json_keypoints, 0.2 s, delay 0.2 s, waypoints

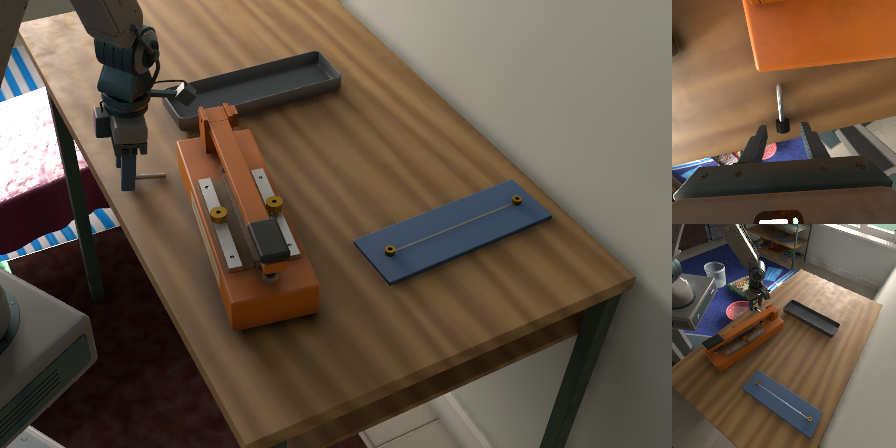R 438 45 25, -9 9 -99, -66 -75 -1, 48. Base. Camera -327 -757 909, 64 36 -68, 52 -86 4
{"arm": {"points": [449.0, 34.6, 144.4, 460.7, 70.9, 25.7, 416.3, 19.8, 25.0]}, "base": [0.0, 0.0, 0.000]}

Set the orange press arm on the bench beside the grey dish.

{"arm": {"points": [444.9, 16.0, 213.5, 467.3, 45.5, 94.5, 410.4, 9.3, 93.9]}, "base": [-0.1, 0.0, -0.001]}
